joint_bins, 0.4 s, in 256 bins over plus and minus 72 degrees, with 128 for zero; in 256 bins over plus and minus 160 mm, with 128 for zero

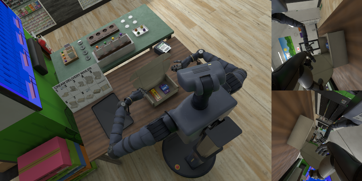R joints 14 47 -19 93 125 -64 -163, 517 -197 964, 73 63 -26, -65 76 1, 62, tips 15 8 124, 21 85 125, 4 85 125, -12 86 121, -27 88 109. L joints 20 60 -39 111 120 -37 -138, 486 155 959, 74 -46 -48, 50 87 -7, 40, tips 15 -9 115, 15 -84 116, 7 -43 74, -10 -41 66, -22 -39 59. Torso joints 750. Base. Camera -156 301 2111, 50 -9 -86, -49 -85 -19

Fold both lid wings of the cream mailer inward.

128 128 128 128 128 128 128 166 128 128 128 128 128 128 128 128 128 128 128 128 128 128 128 112 118 154 113 144 102 86 109 128 128 129 128 127 130 128 128 128 128 128 128 128 128 128 127 128 128 128
